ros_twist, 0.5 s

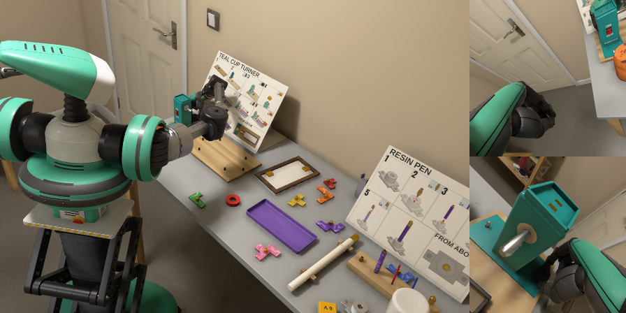R 677 -211 33, 2 1 -100, 47 88 2, 9, tips 14 31 124, 19 65 126, 6 45 70, -10 42 61, -21 41 55. L 461 152 184, 1 0 -100, -98 21 -1, 0, tips 14 -44 124, 21 -54 126, 4 -53 125, -13 -51 122, -27 -53 109. Base. Camera -924 -569 1068, 79 8 -61, 15 -99 6

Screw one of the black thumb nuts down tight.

right_twist: {linear: {x: 0.000, y: 0.000, z: 0.000}, angular: {x: 0.00, y: 0.00, z: 0.00}}
right_gripper: {position: 0.017}
right_thumb: {thumb_x: -0.008, thumb_y: -0.044, thumb_z: 0.012}
right_index: {index_x: -0.005, index_y: 0.045, index_z: 0.013}
right_middle: {middle_x: 0.000, middle_y: 0.000, middle_z: 0.000}
right_ring: {ring_x: 0.000, ring_y: 0.000, ring_z: 0.000}
right_little: {little_x: 0.000, little_y: 0.000, little_z: 0.000}
left_twist: {linear: {x: 0.000, y: 0.000, z: 0.000}, angular: {x: 0.00, y: 0.00, z: 0.00}}
left_gripper: {position: 0.000}
left_thumb: {thumb_x: 0.000, thumb_y: 0.000, thumb_z: 0.000}
left_index: {index_x: 0.000, index_y: 0.000, index_z: 0.000}
left_middle: {middle_x: 0.000, middle_y: 0.000, middle_z: 0.000}
left_ring: {ring_x: 0.000, ring_y: 0.000, ring_z: 0.000}
left_little: {little_x: 0.000, little_y: 0.000, little_z: 0.000}
cmd_vel: {linear: {x: 0.000, y: 0.000}, angular: {z: 0.000}}
